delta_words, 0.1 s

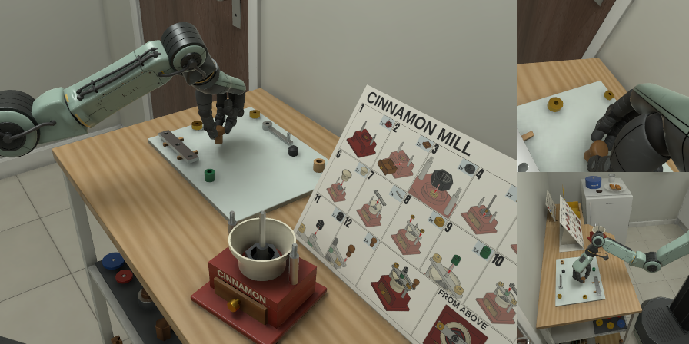R -91 602 1088, -1 100 0, 52 0 85, 17, tips 19 36 148, 31 73 150, 8 73 150, -14 50 70. Base. Camera 668, 0 55 83, 100 0 0

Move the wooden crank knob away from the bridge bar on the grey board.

R right 3 down 10 near 1 tipaway 0 close 15t502514496i499492498m500494498r500500499 B500500500
